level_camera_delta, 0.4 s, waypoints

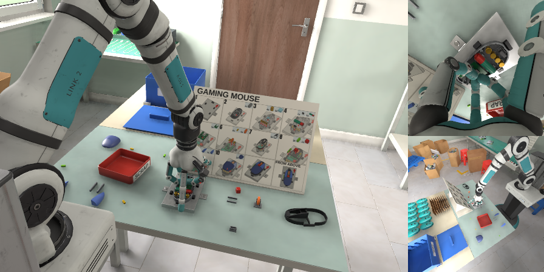R -16 624 782, 1 100 9, -93 -2 36, 3, tips 0 -8 130, 113 -36 130, 7 8 131, -6 7 131, -111 -36 131. Base. Camera 659, 3 50 87, 100 -7 0

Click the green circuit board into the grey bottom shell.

R500509499500500500504t500497503i501499500m500501501r500502502l498499498 B500500500
